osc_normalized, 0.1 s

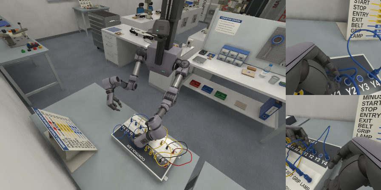R 610 -61 153, -20 68 -71, 98 15 -13, 11, tips 15 28 124, 22 65 126, 5 43 74, -11 40 66, -27 37 59. L 723 157 91, -27 -66 -71, -96 17 21, 0, tips 12 -35 124, 21 -56 126, 5 -45 62, -12 -43 56, -28 -41 51. Base. Camera 1106 406 936, -64 -35 -68, -52 85 6

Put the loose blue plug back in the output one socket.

[0.000, 0.000, 0.000, 0.000, 0.000, 0.000, 0.77, 0.000, 0.000, 0.000, 0.000, 0.000, 0.000, 0.000, 0.000, 0.000, 0.000, 0.000, 0.000, 0.000, 0.000, 0.000, -0.004, 0.003, -0.007, 0.000, 0.000, 0.000, 1.00, 0.000, 0.000, 0.000, 0.000, 0.000, 0.000, 0.000, 0.000, 0.000, 0.000, 0.000, 0.000, 0.000, 0.000, 0.000, 0.000, 0.000, 0.000]
